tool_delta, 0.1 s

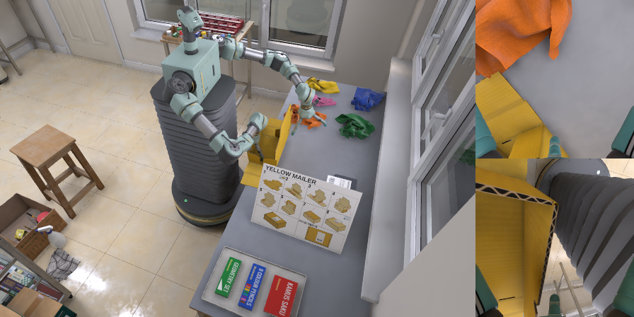R 16 1261 1202, -25 96 12, -72 -26 64, 142, tips 0 -109 127, 96 55 129, -95 55 129. L 367 1220 1352, 14 98 13, 94 -9 -33, 142, tips 0 109 127, 94 -55 130, -96 -56 128. Base. Camera 2036, -2 75 67, 100 3 0

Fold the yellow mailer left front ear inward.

R502500512488503497500t500503503i499499500m499500499 L485492496500498505500t500500500i501499499m500500500 B500500500
